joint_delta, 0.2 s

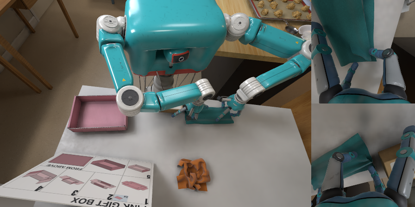R joints 85 9 -77 95 79 -88 -88, 326 75 785, 0 0 -100, -99 -17 0, 40, tips 0 -27 123, 96 0 109, 0 26 123, -96 0 109. L joints 62 75 -69 134 -101 81 -75, 337 281 784, 0 1 -100, -85 -53 -1, 40, tips 0 27 123, 96 0 108, 0 -27 123, -96 0 109. Torso joints 341. Base. Camera 620 -178 1488, -46 10 -88, 13 99 5

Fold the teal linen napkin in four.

R504501505503504496502500t500500500i501500500m500501500r499500500 L505503504501509504499501t500499500i499500500m500500500r500500500
